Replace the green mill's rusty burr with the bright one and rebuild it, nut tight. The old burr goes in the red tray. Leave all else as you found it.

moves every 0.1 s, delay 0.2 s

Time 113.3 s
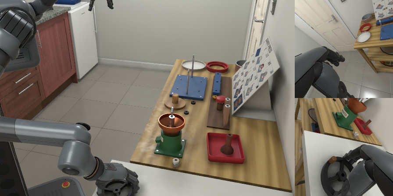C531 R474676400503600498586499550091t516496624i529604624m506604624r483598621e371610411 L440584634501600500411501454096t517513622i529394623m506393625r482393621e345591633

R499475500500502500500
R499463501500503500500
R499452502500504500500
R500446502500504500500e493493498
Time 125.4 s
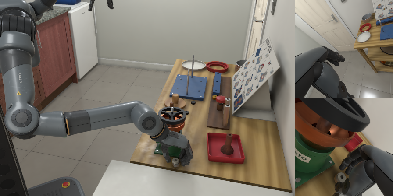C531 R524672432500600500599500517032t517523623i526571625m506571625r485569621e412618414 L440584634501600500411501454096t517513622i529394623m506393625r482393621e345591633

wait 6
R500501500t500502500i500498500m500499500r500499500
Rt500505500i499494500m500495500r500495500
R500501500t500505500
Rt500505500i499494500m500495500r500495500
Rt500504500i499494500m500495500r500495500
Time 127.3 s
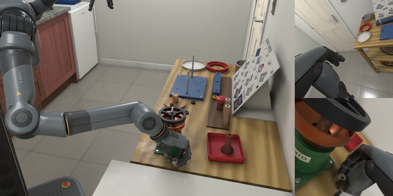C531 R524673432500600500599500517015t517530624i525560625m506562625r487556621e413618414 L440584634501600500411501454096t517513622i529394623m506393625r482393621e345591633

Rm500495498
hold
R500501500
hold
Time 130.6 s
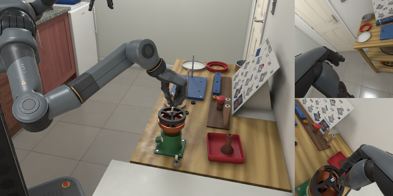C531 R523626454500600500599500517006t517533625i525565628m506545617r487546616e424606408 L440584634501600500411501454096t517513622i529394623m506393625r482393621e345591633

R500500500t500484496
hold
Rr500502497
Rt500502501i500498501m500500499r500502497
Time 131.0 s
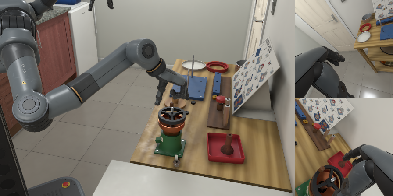C531 R523626454500600500599500517066t517492623i529604624m506543576r487538570e424606408 L440584634501600500411501454096t517513622i529394623m506393625r482393621e345591633

R500500496500501500500t500511502i499489502
R500501489502502500500t500516500i498484500
R501502479504503501500t500512501
R502503469506504501500i499491492
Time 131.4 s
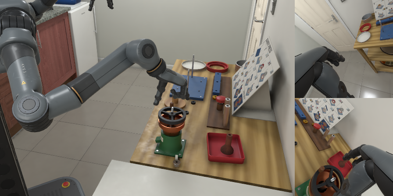C531 R523626453500600500599500516065t517491623i529602625m506543575r487540567e424606408 L440584634501600500411501454096t517513622i529394623m506393625r482393621e345591633

R502505463508505501500i499489486
R502508462509506501500t500500496i500489487
R502515469507505501500t500505491i499490492
R502524479503503500500t500510485i500497497
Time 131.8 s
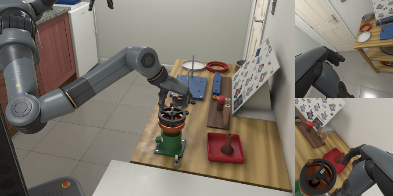C531 R523628442499600509599500510043t517504625i527582617m506543575r487540567e419608407 L440584634501600500411501454096t517513622i529394623m506393625r482393621e345591633

R502530490501502500500t500510486i500497499
R501533498t500510492i500496500
R501534502t500500501i500498500
R501534503t500502500i499494499m500500499r500500499
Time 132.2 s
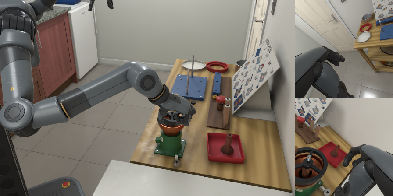C531 R524637432499599516600500505029t517514611i526574609m506543575r487540567e414611409 L440584634501600500411501454096t517513622i529394623m506393625r482393621e345591633

R501533502t500501498i500499500m500501500r500500499
R501533502t500501497r500500501
R501533503t500503499m500500501r500500501
R501533503t500502500i500499500
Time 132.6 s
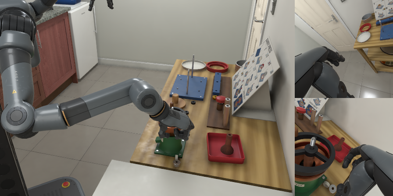C531 R524652433499599516600500505022t517518609i526569608m506544574r487540566e413615412 L440584634501600500411501454096t517513622i529394623m506393625r482393621e345591633

R501528502t500504500i500496499m500500498r500500498
R501521501t500501500i500500499m500500499r500500499
R500512501t500502500i500502500
R500504500m500500501r500500501
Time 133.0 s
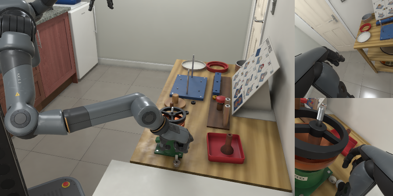C531 R524666434499599515600501505020t518520608i526569609m506544575r487540567e412619415 L440584634501600500411501454096t517513622i529394623m506393625r482393621e345591633

hold
R500500500
hold
R500503500
R500507500
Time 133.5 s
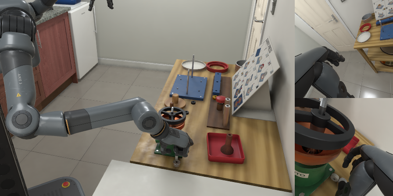C531 R524669435499599515600500505018t518522608i526571609m506544575r487540567e412620416 L440584634501600500411501454096t517513622i529394623m506393625r482393621e345591633

R499513500
R499517500
R498515500
R496510500
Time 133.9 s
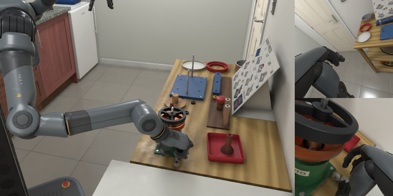C531 R524672435499599515600500505018t518522608i526571609m506544575r487540567e412620417 L440584634501600500411501454096t517513622i529394623m506393625r482393621e345591633

R494505501
R493501501
R492500501
R492500501
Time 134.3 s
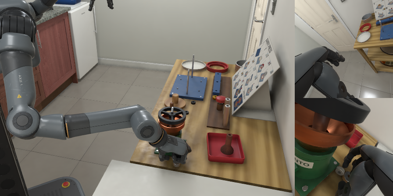C531 R523677435499599515600500505018t518522608i526571609m506544575r487540567e411621418 L440584634501600500411501454096t517513622i529394623m506393625r482393621e345591633

R495500501
hold
hold
hold
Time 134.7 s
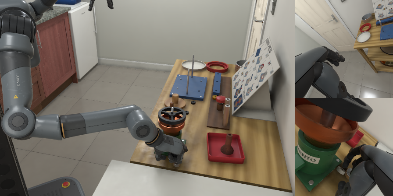C531 R520677435499599515600500505018t518522608i526571609m506544575r487540567e408622417 L440584634501600500411501454096t517513622i529394623m506393625r482393621e345591633

hold
R502500502497504500500
R503500504495509500500
R504501505494511500500
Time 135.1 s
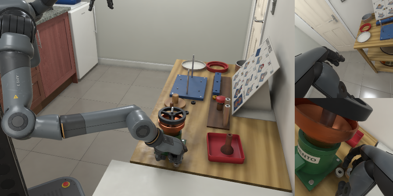C531 R520677435499599515600500505018t518522608i526571609m506544575r487540567e408622417 L440584634501600500411501454096t517513622i529394623m506393625r482393621e345591633

R504502505493510499500
R503505503
R501507501499502500500
R500505499
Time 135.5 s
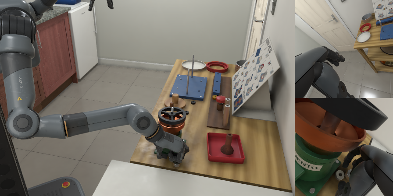C531 R521677437501600507600500491018t518522608i526571609m506544575r487540567e408626423 L440584634501600500411501454096t517513622i529394623m506393625r482393621e345591633

hold
hold
hold
hold
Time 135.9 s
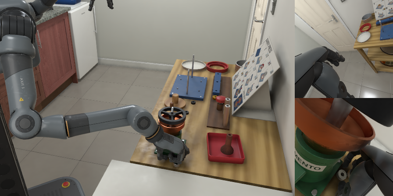C531 R522679437501600506599500489018t518522608i526571609m506544575r487540567e409627424 L440584634501600501411501454096t517513622i529394623m506393625r482393621e345591633

R500501499
hold
R500501500
R500501501
R500502501
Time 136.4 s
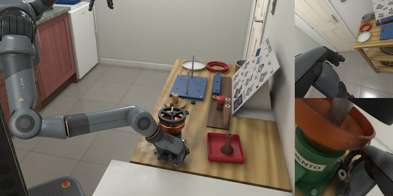C531 R522680437501600506599500489018t518522608i526571609m506544575r487540567e409627424 L440584634501600500411501454096t517513622i529394623m506393625r482393621e345591633

hold
hold
hold
Rt500505500i500495500
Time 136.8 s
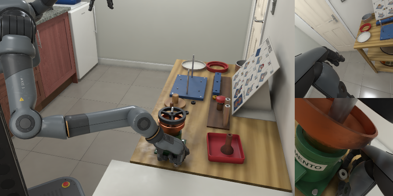C531 R522680437501600506599500489018t518522608i526571609m506544575r487540567e409627424 L440584634501600500411501454096t517513622i529394623m506393625r482393621e345591633

hold
Ri500495500
Ri500495500
Ri500495500
Rt500502500i500495500
